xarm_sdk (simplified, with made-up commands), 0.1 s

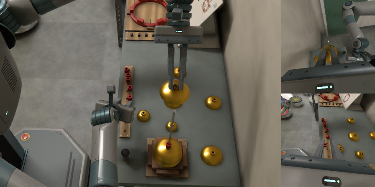R 497 76 80, 16 68 -71, 97 -22 0, 31. L 663 -41 370, 0 -70 -71, -100 -1 1, 17. Base. Camera 581 -588 1134, -2 56 -83, 100 3 0
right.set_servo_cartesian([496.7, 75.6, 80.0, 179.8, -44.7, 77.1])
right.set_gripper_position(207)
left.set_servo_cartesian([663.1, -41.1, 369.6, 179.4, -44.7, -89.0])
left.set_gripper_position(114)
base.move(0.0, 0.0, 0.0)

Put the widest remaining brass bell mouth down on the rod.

right.set_servo_cartesian([488.6, 91.2, 65.1, 180.0, -45.2, 79.0])
left.set_servo_cartesian([660.0, -51.1, 385.6, 179.6, -44.8, -90.0])
left.set_gripper_position(75)
base.move(0.0, 0.1, 0.0)
